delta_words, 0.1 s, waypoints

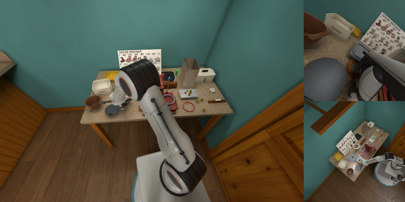R -242 787 597, 1 100 0, -7 0 100, 11, tips 24 43 155, 25 89 156, 9 62 106, -14 57 94, -31 56 85. Base. Camera 785, 0 77 64, 100 0 0

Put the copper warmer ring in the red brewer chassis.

R down 4 cw 1 close 1t500501500i500500500m500500500r500500500l500500500
